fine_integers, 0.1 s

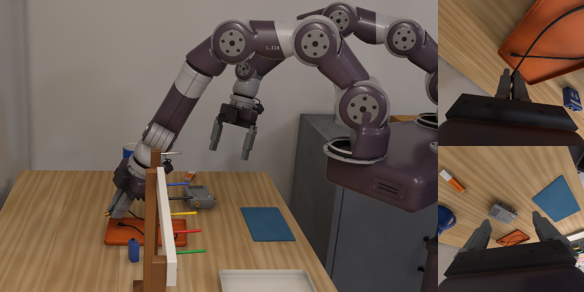R 485 136 138, -5 30 -95, -95 -30 -5, 88. L 484 500 58, 38 25 -89, -92 15 -36, 10. Camera -565 1201 652, 68 -66 -32, -68 -73 6
48457,13597,13796,-23454,17121,3200,8777,48432,49964,5769,-17836,19883,-1035,959

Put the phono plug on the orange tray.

48479,13632,13772,-23456,17123,3203,8777,46820,50244,4476,-20025,18260,-123,47
